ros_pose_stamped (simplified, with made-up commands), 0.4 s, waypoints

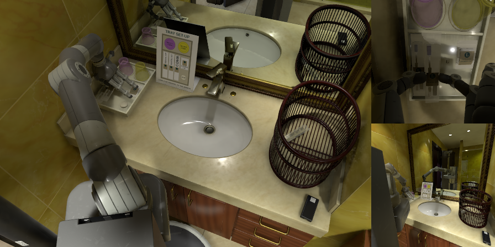R 793 118 67, 7 -8 -99, -53 -85 4, 25, tips 0 -26 158, 30 121 161, 0 22 160, -30 121 160. Base. Camera -277 -169 1184, 57 -3 -82, -12 -99 -5
pose: {position: {x: 0.7934, y: 0.1177, z: 0.0671}, orientation: {x: 0.961, y: -0.272, z: 0.045, w: 0.031}}
gripper: {position: 0.0245}
thumb: {thumb_x: 0.0000, thumb_y: -0.0261, thumb_z: 0.1578}
index: {index_x: 0.0303, index_y: 0.1208, index_z: 0.1606}
middle: {middle_x: 0.0000, middle_y: 0.0217, middle_z: 0.1602}
ring: {ring_x: -0.0303, ring_y: 0.1210, ring_z: 0.1604}
base: {forward: 0.0000, left: 0.0000, turn_left: 0.000}

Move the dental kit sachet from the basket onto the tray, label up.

pose: {position: {x: 0.7936, y: 0.1168, z: 0.0354}, orientation: {x: 0.961, y: -0.272, z: 0.047, w: 0.027}}
gripper: {position: 0.0214}
thumb: {thumb_x: 0.0000, thumb_y: -0.0266, thumb_z: 0.1579}
index: {index_x: 0.0303, index_y: 0.1231, index_z: 0.1585}
middle: {middle_x: 0.0000, middle_y: 0.0200, middle_z: 0.1589}
ring: {ring_x: -0.0303, ring_y: 0.1234, ring_z: 0.1581}
base: {forward: 0.0005, left: 0.0000, turn_left: -0.001}
